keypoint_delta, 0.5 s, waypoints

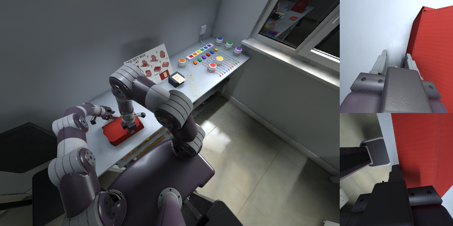R -252 728 281, -12 97 -20, -62 8 78, 0. L -423 787 440, 29 90 33, 64 7 -77, 50. Base. Camera 869, 0 86 50, 100 0 0

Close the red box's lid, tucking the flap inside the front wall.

R494477506504501497498501504 L499500500504501496498500503 B500500500
